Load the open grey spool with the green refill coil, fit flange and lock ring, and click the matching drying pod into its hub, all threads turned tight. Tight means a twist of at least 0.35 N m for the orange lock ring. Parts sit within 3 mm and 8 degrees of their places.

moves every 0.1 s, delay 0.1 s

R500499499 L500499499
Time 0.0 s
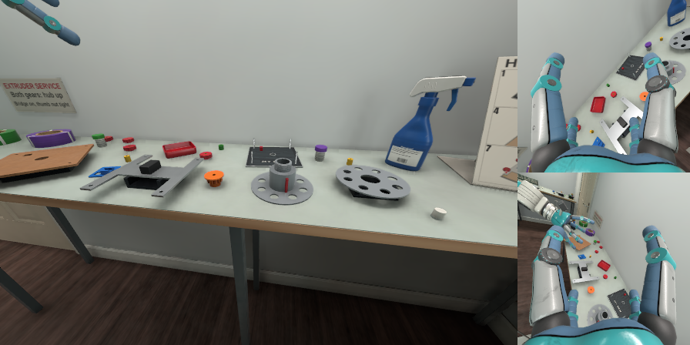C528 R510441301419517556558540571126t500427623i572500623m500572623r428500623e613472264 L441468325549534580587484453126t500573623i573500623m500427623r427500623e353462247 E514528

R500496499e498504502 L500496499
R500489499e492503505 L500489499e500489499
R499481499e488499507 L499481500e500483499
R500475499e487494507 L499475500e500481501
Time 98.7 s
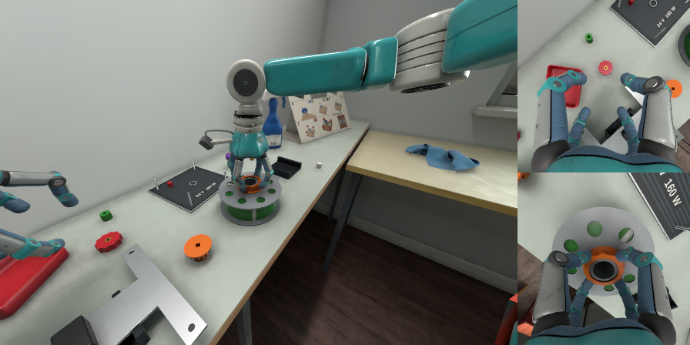C530 R495556339500600500556500583048t500470622i530500623m500531622r469500622e566494331 L428540290490585551556462574066t500539623i540500623m500461623r461500624e386512211 E468530

R501499499500550500500
R501499499500531500500
R501499499500511500500
hold
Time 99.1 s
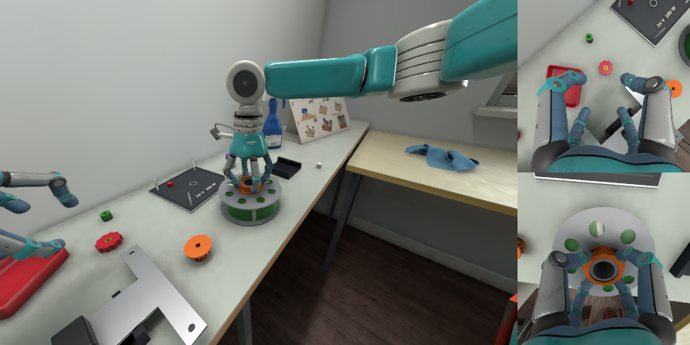C530 R495556339500600500595500530048t500470622i530500623m500531622r469500622e566497330 L428540290490585551556462574066t500539623i540500623m500461623r461500624e386512211 E468530

R501499499500500500500
Rt500520491i470501486m500470486r529501487
R501498499500498500500t500507498i489500497m500489497r511500497
R501497499500497500500t500499500i501500500m500501500r499500500
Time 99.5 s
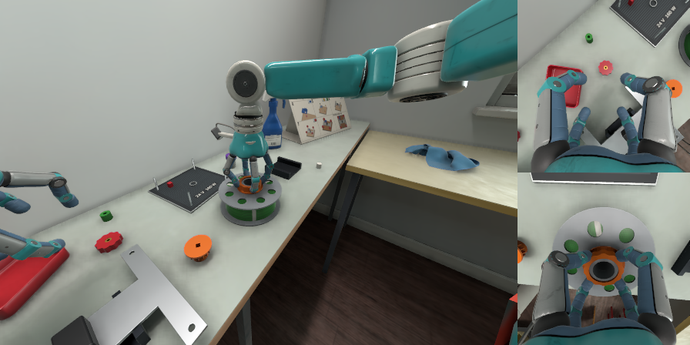C530 R495556339500600500596500529048t500470622i530500623m500531622r469500622e567497330 L428540290490585551556462574066t500539623i540500623m500461623r461500624e386512211 E468530

R501498499500499500500t500498500i502500500m500502500r498500500
R501498499500498500500t500497500i503500500m500503500r497500500
R501498499500480500500t500497500i503500500m500503500r497500500
R501498499500458500500t500494500i507500500m500506500r494500500e500491503
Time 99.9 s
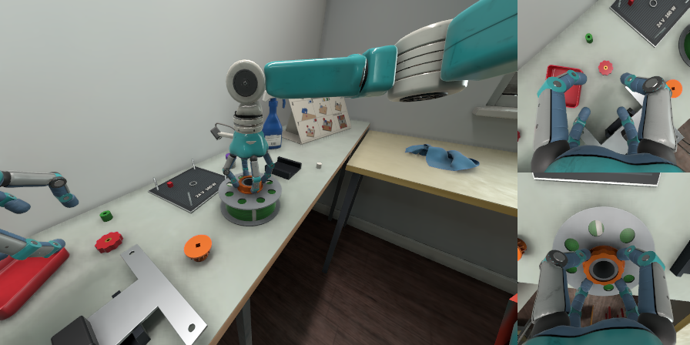C530 R495556339500600500595500531053t500467623i533500623m500533623r467500623e567497330 L428540290490585551556462574066t500539623i540500623m500461623r461500624e386512211 E468530

R500498499500448500500i505500500
R500498499500445500500
R500499499500445501500
R500499500500446501500
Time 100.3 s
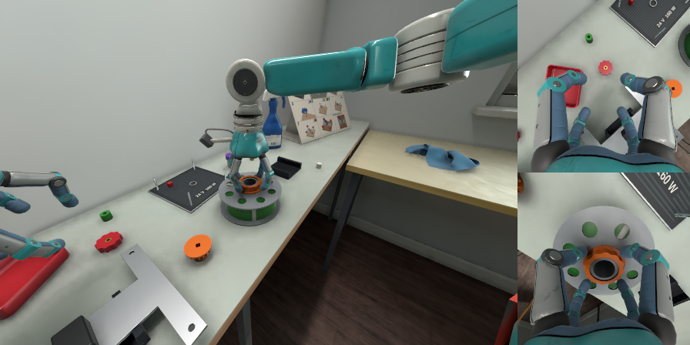C530 R495556339500600500551500586064t500461623i539500623m500538623r462500623e566493332 L428540290490585551556462574066t500539623i540500623m500461623r461500624e386512211 E468530

R501498500500447500500e499492502
R500498500500446500500
R500499499500445500500
R501499499500445500500
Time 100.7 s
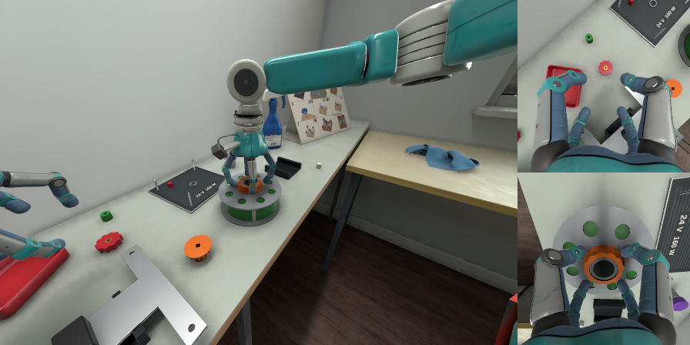C530 R495556339500600500472500596065t500461623i539500623m500539623r461500622e566490332 L428540290490585551556462574066t500539623i540500623m500461623r461500624e386512211 E468530

R501498499500446500500e499492502
R500498499500446500500
R500498499500446500500
R500499500500446500500
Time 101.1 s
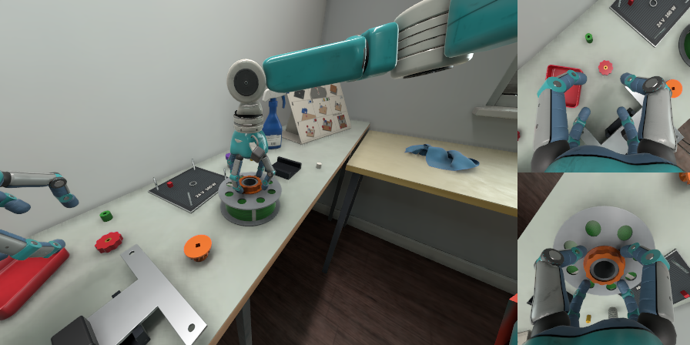C530 R495556339500600500410500544065t500461623i539500623m500539623r461500622e565487333 L428540290490585551556462574066t500539623i540500623m500461623r461500624e386512211 E468530

R501499500500446500500
R501499499500446500500e499494501
R500498499500445500500
R500498499500446500500
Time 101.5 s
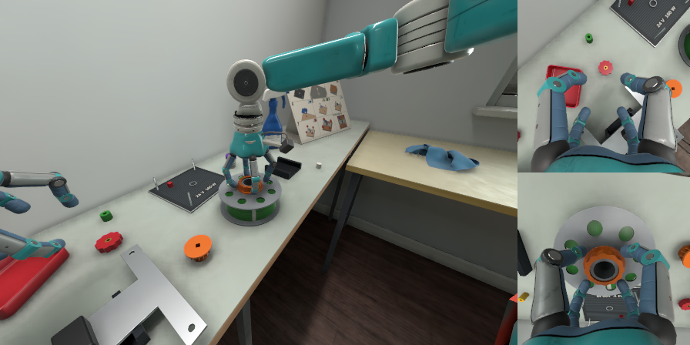C530 R495556339500600500407500464065t500461623i539500623m500539623r461500622e565485333 L428540290490585551556462574066t500539623i540500623m500461623r461500624e386512211 E468530

R500499499500446500500
R501498499500446501500e500494501
R501498499500445501500
R500498500501446500500
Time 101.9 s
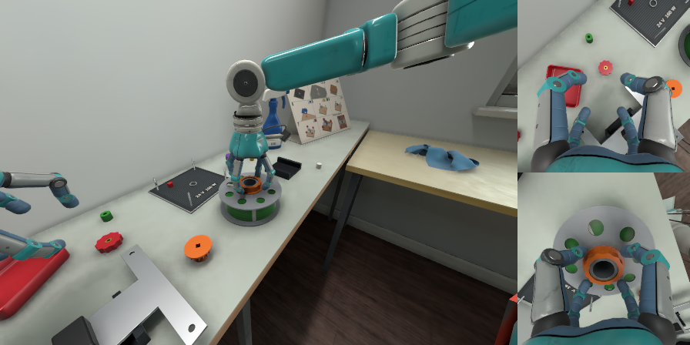C530 R495556338500600500463500407065t500461623i539500623m500539623r461500622e564483334 L428540290490585551556462574066t500539623i540500623m500461623r461500624e386512211 E468530

R501499499501446500500
R500499499500445500500
R500499500500447500500e498494501
R500498500500446500500t500503500i496500500m500496500r503500500
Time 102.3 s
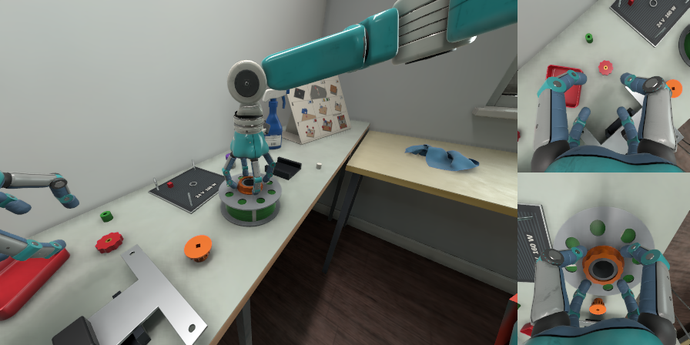C530 R495556338500600500534500406065t500461623i539500623m500539623r461500622e564482334 L428540290490585551556462574066t500539623i540500623m500461623r461500624e386512211 E468530

R501498499500446500500t500504500i495500500m500495500r504500500
R501498499500449500500t500504500
R501499499500468500500t500504500i495500500m500495500r504500500
Rt500504500i495500500m500496500r504500500
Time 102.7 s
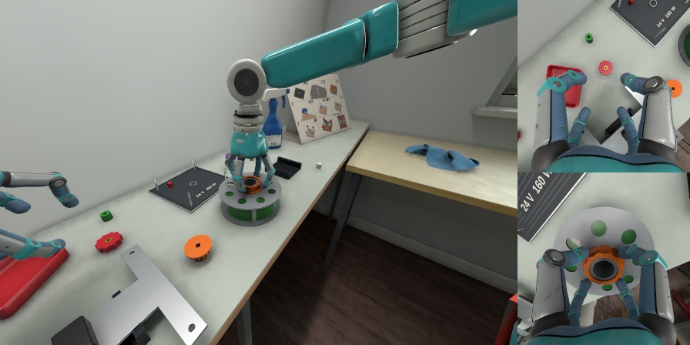C530 R495556339500600500595500467058t500464623i535500623m500535623r464500623e564480334 L428540290490585551556462574066t500539623i540500623m500461623r461500624e386512211 E468530

Rt500504500i495500500m500496500
R500500499500504500500t500504500i495500500m500496500r504500500
R500500499500522500500t500500501i498500500m500499500r501500500
R501500499500542500500t500510497i483500495m500483495r516500496
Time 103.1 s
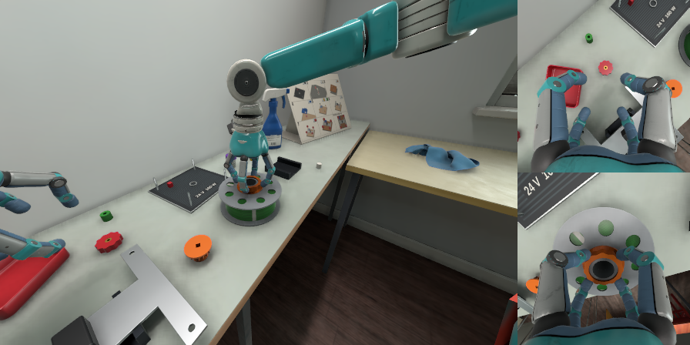C530 R495556339500600500597500475052t500467623i532500623m500533623r467500623e563480334 L428540290490585551556462574066t500539623i540500623m500461623r461500624e386512211 E468530

R501500499500552500500t500521491i469500485m500469486r530500487e500501500
R500500499500554500500t500528486i461500477m500461478r538500479
R500499499500555500500t500527487m500463479
R500499499500554500500i463500478r536500480
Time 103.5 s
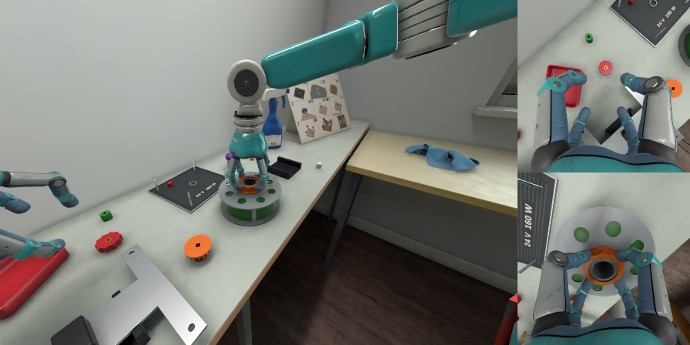C530 R495556339500600500565500424048t500469622i530500623m500531623r469500622e564481334 L428540290490585551556462574066t500539623i540500623m500461623r461500624e386512211 E468530

R500499499500553500500
R500499499500554500500i463500479
R500499499500553500500
R500499500500553500500e499501500
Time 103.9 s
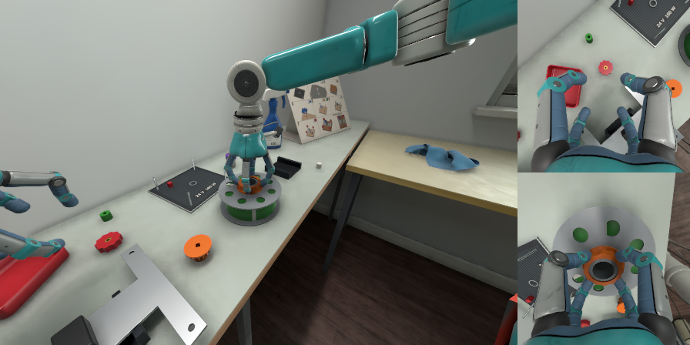C530 R495556339500600500479500402048t500469622i530500622m500530622r469500622e564483334 L428540290490585551556462574066t500539623i540500623m500461623r461500624e386512211 E468530

R500499500500554500500
R501499500500553500500
R501499500500553500500
R501499500500554499500
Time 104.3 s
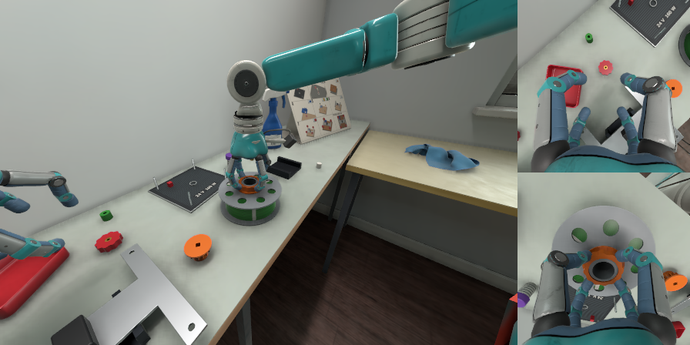C530 R495556339500600500415500447048t500469622i530500623m500530622r469500622e565484334 L428540290490585551556462574066t500539623i540500623m500461623r461500624e386512211 E468530

R501499500500554499500
R501499500500554500500
R501499499500553500500
R501499499500553500500e500503499
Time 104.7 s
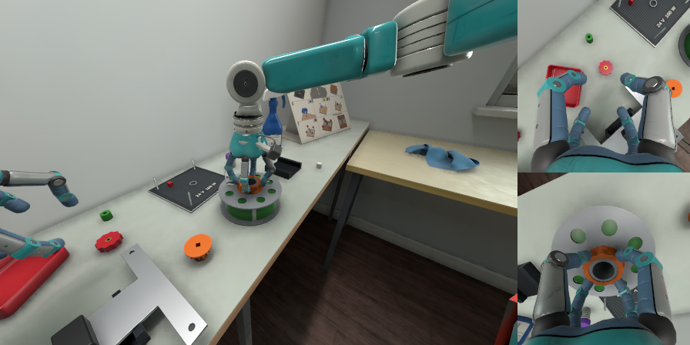C530 R495556339500600500403500526048t500469622i530500623m500530622r469500622e565487333 L428540290490585551556462574066t500539623i540500623m500461623r461500624e386512211 E468530

R501499499500554500500
R501499499500554500500
R501499499500553500500
R501499499500553500500
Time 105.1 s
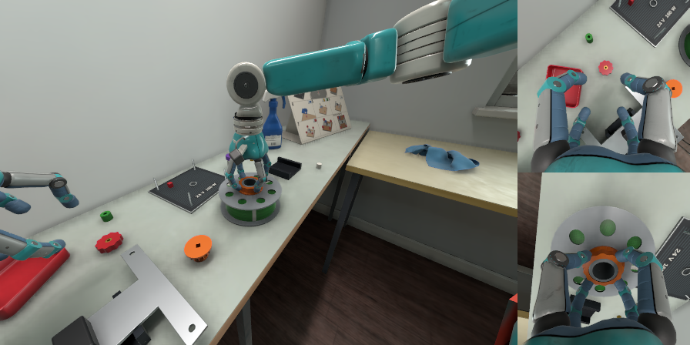C530 R495557339500600500452500588048t500469622i530500623m500530622r469500622e566490332 L428540290490585551556462574066t500539623i540500623m500461623r461500624e386512211 E468530

R501499499500553500500
R501499499500553500500e501505499
R501499499500554500500
R501499499500550500500
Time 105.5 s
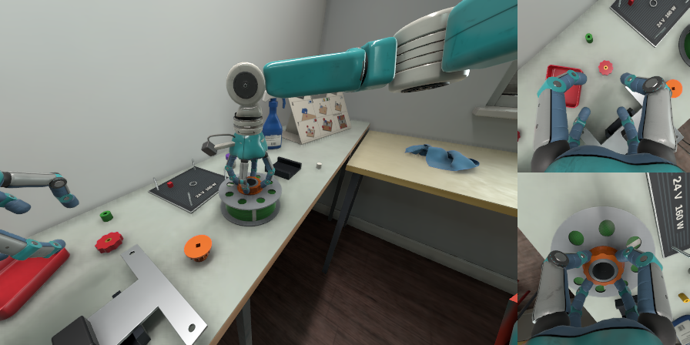C530 R495557339500600500521500598048t500469622i530500622m500530622r469500622e566493332 L428540290490585551556462574066t500539623i540500623m500461623r461500624e386512211 E468530

R501499499500531500500
hold
hold
hold
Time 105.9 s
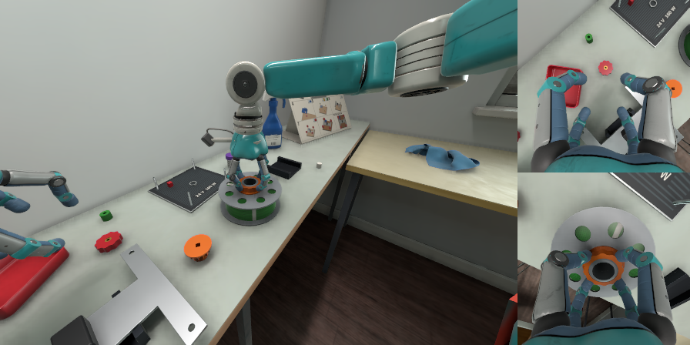C530 R495556339500600500571500570048t500469622i530500622m500530622r469500622e566495331 L428540290490585551556462574066t500539623i540500623m500461623r461500624e386512211 E468530

R501498498500498500500t500514495i479500492m500479492r520500493
R501498498500497500500t500499500i499500500m500499500r501500500
R501498499500499500500t500498500i501500500m500501500r499500500
R501498499500499500500t500498500i502500500m500502500r498500500
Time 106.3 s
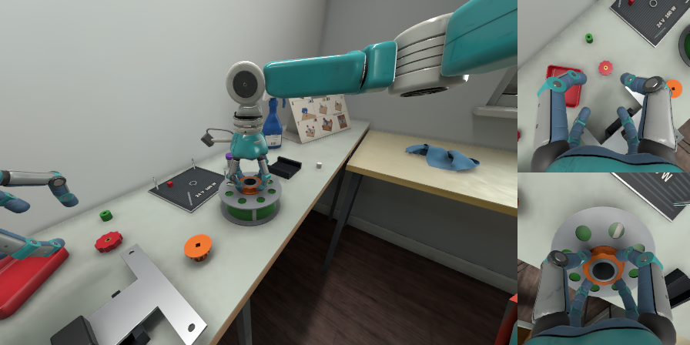C531 R495556339500600500570500572049t500468622i531500623m500531623r468500622e566495331 L428540290490585551556462574066t500539623i540500623m500461623r461500624e386512211 E468530

R501498499500481500500t500497500i503500500m500503500r497500500
R501498499500459501500t500494500i506500500m500507500r494500500
R500498499500450501500t500494500i507500500e500492502
R500499499500448500500i505500500
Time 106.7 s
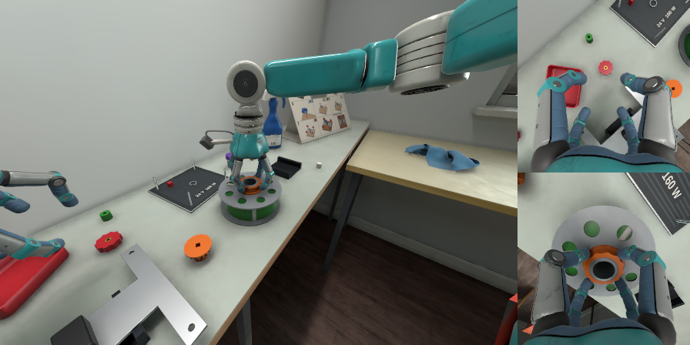C530 R495556339500600500554500584055t500465622i534500623m500534623r466500622e567494331 L428540290490585551556462574066t500539623i540500623m500461623r461500624e386512211 E468530

R500499499500448500500
R500498500500449500500t500504501i495500500m500496500r504500501
R501498500500449500500i495500500e498490503
R501499499500451500500i495500500
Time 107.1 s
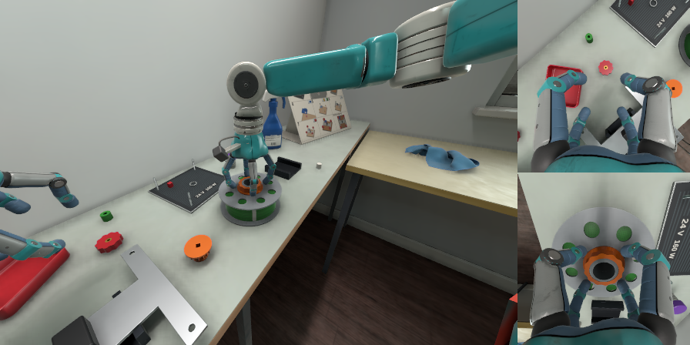C530 R495557338500600500469500595065t500461623i539500623m500539623r462500623e566491332 L428540290490585551556462574066t500539623i540500623m500461623r461500624e386512211 E468530

R500498499500469500500t500505500i495500500m500495500r505500500
Rt500505500i495500500r505500500
R500499499t500505500i495500500m500495500r505500500
R501500499500503500500t500505500i499500500m500501500r501500500
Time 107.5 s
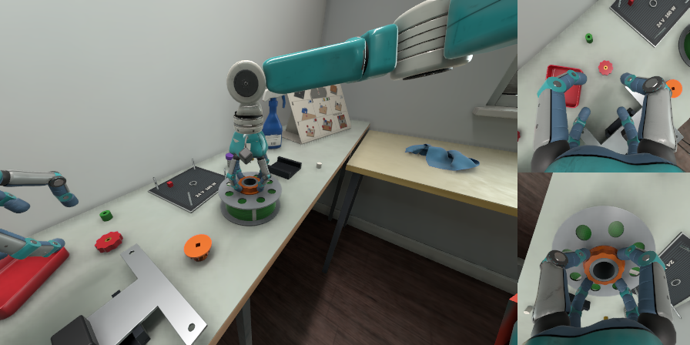C530 R495556339500600500430500571053t500467623i533500623m500534623r467500623e565488333 L428540290490585551556462574066t500539623i540500623m500461623r461500624e386512211 E468530

R501500499500518500500t500510497i485500496m500486496r515500495
R501500499500533500500t500521491i471500487m500471487r530500486
R500501500500532500500t500528485i460500477m500460478r540500477
R500501500500525500500t500527486i462500478
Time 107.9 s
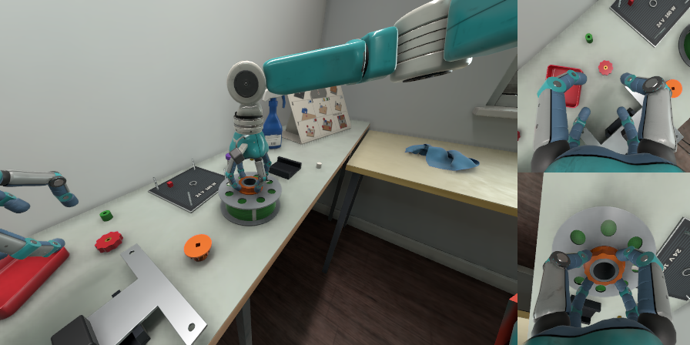C530 R495556338500600500450500587049t500470623i531500623m500532623r469500623e566489333 L428540290490585551556462574066t500539623i540500623m500461623r461500624e386512211 E468530

R501501500500522500500m500462480r538500479
R501502500500521500500
R501502500500521500500
R501503500500521500500
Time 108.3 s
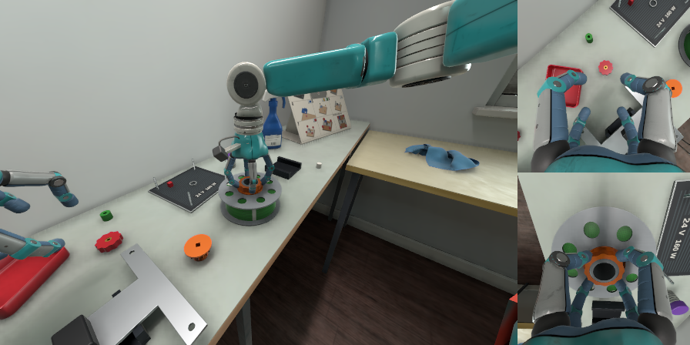C530 R495557339500600499479501598048t500470622i531500622m500531622r470500622e566491332 L428540290490585551556462574066t500539623i540500623m500461623r461500624e386512211 E468530

R501503500500520500500
R501504500500520500500
R501505500500520499500
R501505500500519499500
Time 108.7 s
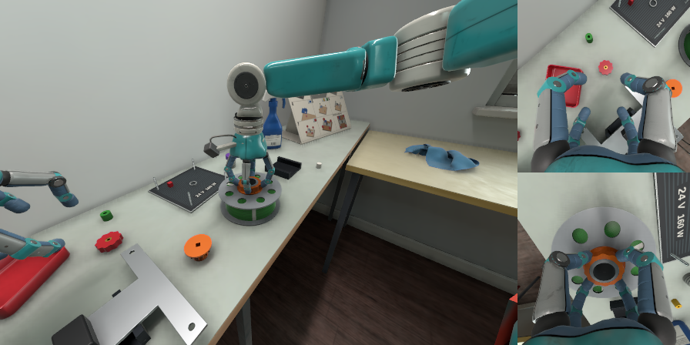C530 R495557339499600500515500599048t500470622i531500622m500531622r470500622e566493332 L428540290490585551556462574066t500539623i540500623m500461623r461500624e386512211 E468530

R501505500500512500500e501502499
R501505500500505500500e501499500
Re500500500
hold
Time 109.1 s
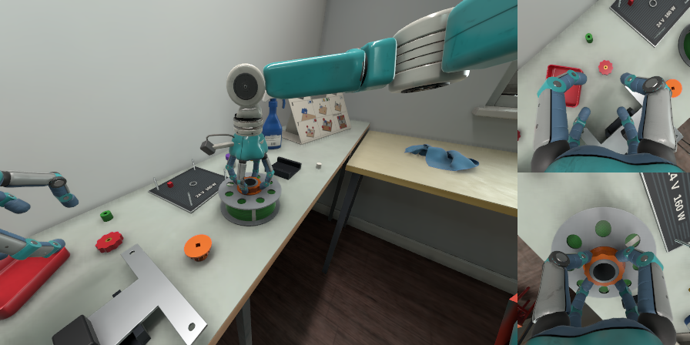C530 R495557339500600500532500595048t500470622i531500622m500531622r469500622e566493332 L428540290490585551556462574066t500539623i540500623m500461623r461500624e386512211 E468530

R501505500500502500500
R501505500500509500500
R501505500499517500500
R501505500499520500500
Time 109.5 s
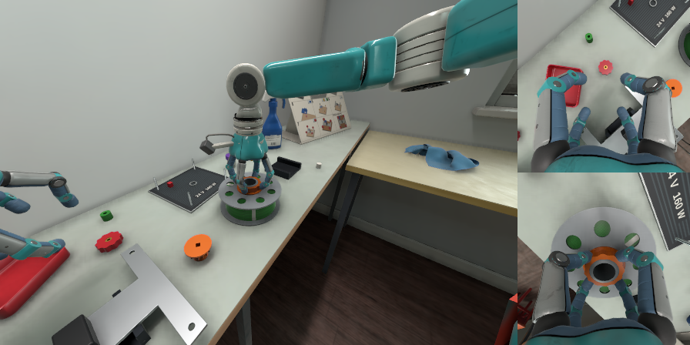C530 R495557339500600500536500593048t500470622i531500622m500532622r469500622e566493332 L428540290490585551556462574066t500539623i540500623m500461623r461500624e386512211 E468530

R501505500500519500500
R502505499500514500500i463501480r538501479
R502505499
hold
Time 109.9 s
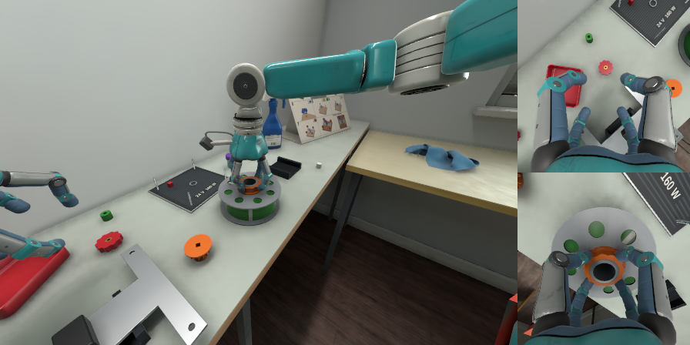C530 R494557339499600500556500583048t500470622i531500622m500532622r469500622e566494331 L428540290490585551556462574066t500539623i540500623m500461623r461500624e386512211 E468530

Ri463501480m500463480r538501479
Ri463501479r538501479
R502502499500501499500i463501480r538501479
R502499499500499499500t500520491i470501486m500470487r530501486
R501498499499499500500t500507498i489500497m500489497r511500497
R501497499t500499500i501500500m500501500r499500500
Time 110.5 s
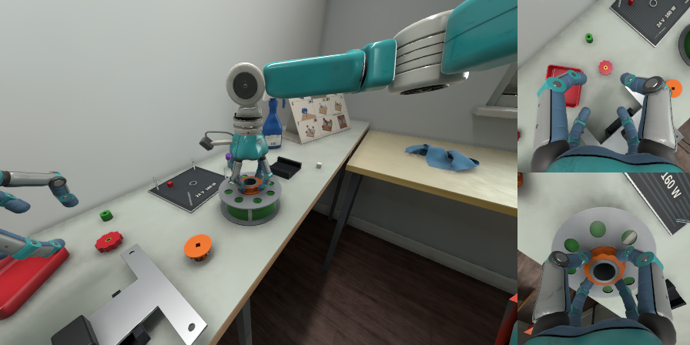C530 R495557339500600500555500584048t500470622i531500622m500532622r469500622e566494331 L428540290490585551556462574066t500539623i540500623m500461623r461500624e386512211 E468530

Rt500498500i502500500m500502500r498500500
Rt500497500i502500500m500503500r497500500
Rt500497500i503500500m500503500r497500500
Rt500489500i511500500m500511500r489500500
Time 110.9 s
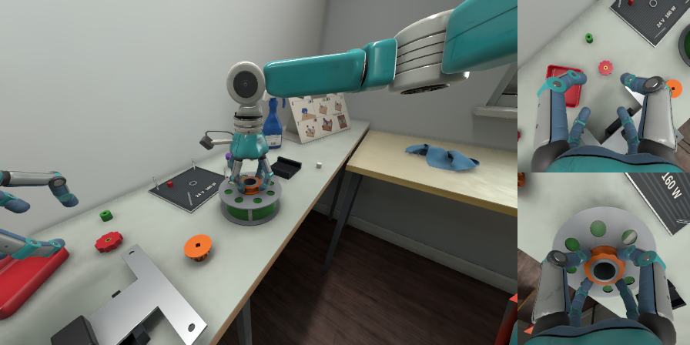C530 R495556339500600499554501584053t500468623i534500623m500534622r467500623e566494331 L428540290490585551556462574066t500539623i540500623m500461623r461500624e386512211 E468530

Ri510500500m500509500r490500500
hold
Ri503500500
R500498499 Lt500498500i499500500m500501500r502500499
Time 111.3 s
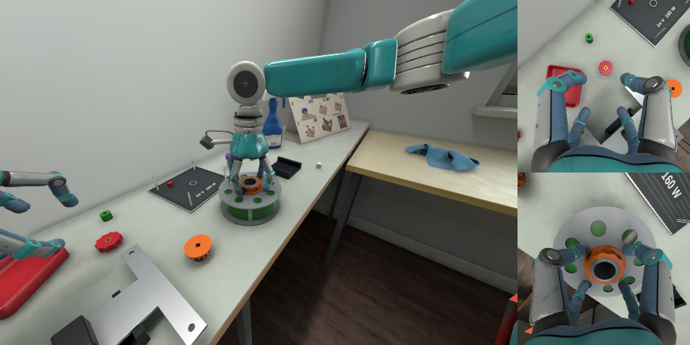C530 R495556339500600499555501584071t500458623i542500623m500542623r459500623e566494331 L428540290490585551556462574066t500539623i540500623m500461623r461500624e386512211 E468530

R501492499501500500500 L496499496i497500500m500503500r504500499
R501484499 L491499491499500501500t500487497i481500496m500518496r519500495
R503478501504499502500 L482500484498499503500t500497500i496500500m500504500r503500500
R506476503508498505500 L474501477497498504500t500488497i484500496m500516496r515500496
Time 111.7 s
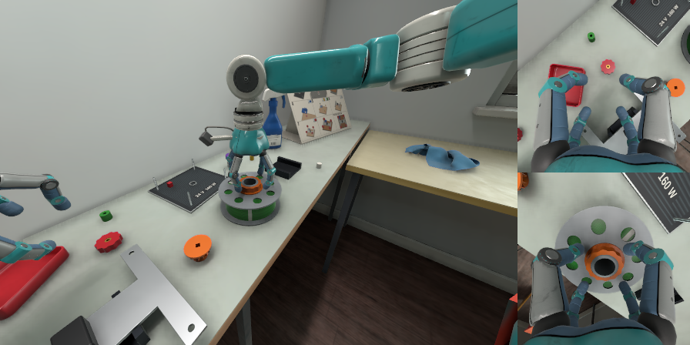C531 R495554338500600500555500584074t500457623i544500623m500544622r456500623e567492332 L426540289490586551556463574062t500538623i538500623m500462623r463500623e384511209 E468530

R508479504512498507500 L467501471496498504500t500504501i506500502m500495502r494500502
R510484505515498509500 L463501468495498505500
R511488506516498509500 L462502467495499505500
R511489506515497509500 L463502468495499505500r495500501
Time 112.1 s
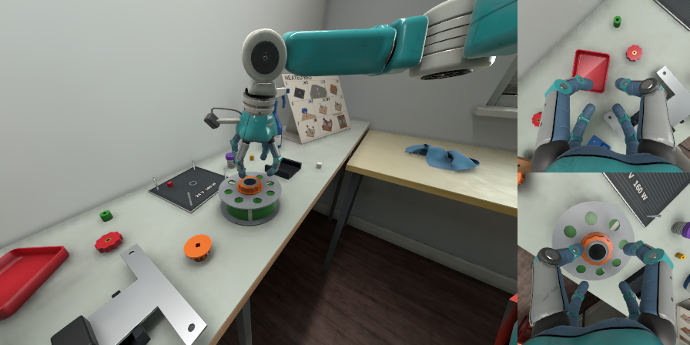C530 R497546341491599514553493585074t500456623i544500623m500544622r456500623e576488332 L414541278483587546556470577045t500530622i528500622m500472622r472500621e378507196 E468530

R510490506515497509500 L461502468495498504500m500498500
R510491506514498508500 L462502467494498503500
R508492504511498507500 L462502467494498502500
R506494503508499505500 L461502468494499501500
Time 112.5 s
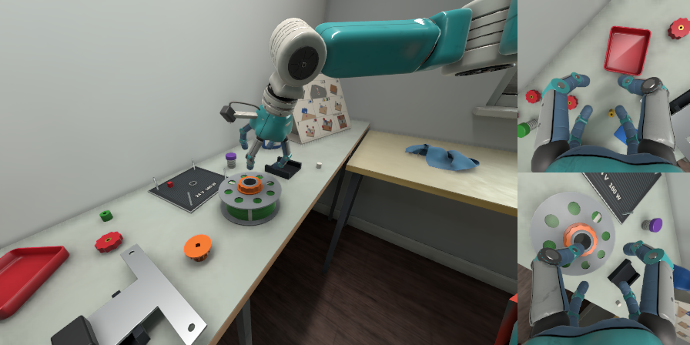C530 R502541345476589538552479583074t500456623i544500623m500544622r456500623e587487330 L395542262476590537556481581056t500535623i535500623m500466623r465500623e372498179 E468530

R503496502505499502500 L460501468493499499500
L462501468493499498500
L461502468492499496500
L461502468491499494500
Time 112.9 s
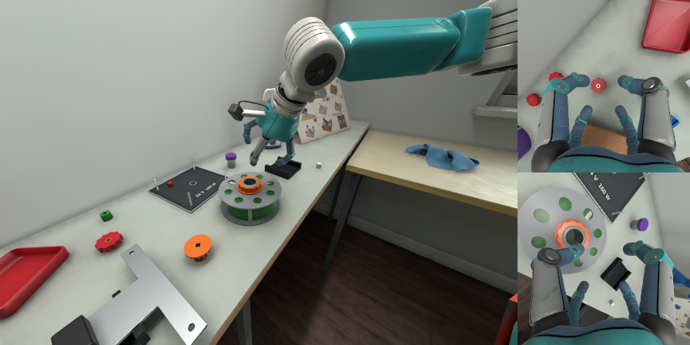C530 R503539346471585544551475582074t500456623i544500623m500544622r456500623e590487329 L377544248476593528554489583056t500535623i535500623m500465623r465500623e371486163 E468530

L461502468491500493500
L461501468491500492500
L461501468490500491500
L462502469490500491500
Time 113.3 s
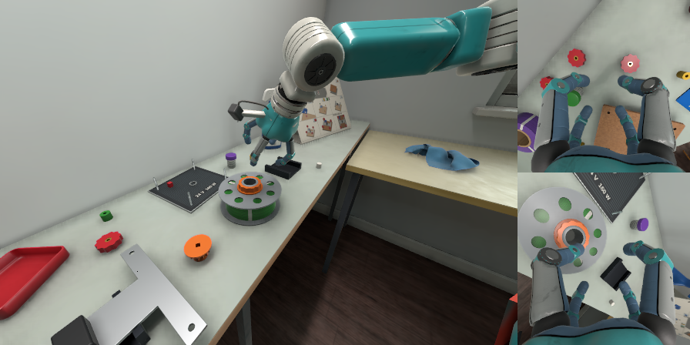C530 R503539346471585544551475582074t500456623i544500623m500544622r456500623e590487329 L360545233486598515553495585056t500535623i535500623m500465623r465500623e372476155 E468530

L466506472491500492500
L474511478493500494500
L484516486496500496500
R501499499 L494517494
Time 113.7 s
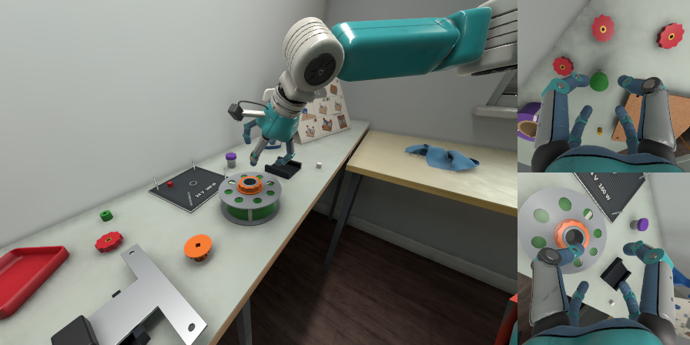C530 R503539346471585544551475582074t500456623i544500623m500544622r456500623e590487329 L346548221499600502553499585056t500535623i535500623m500465623r465500623e372476156 E468530

Re500496501 L499512498499500500500
hold
hold
hold
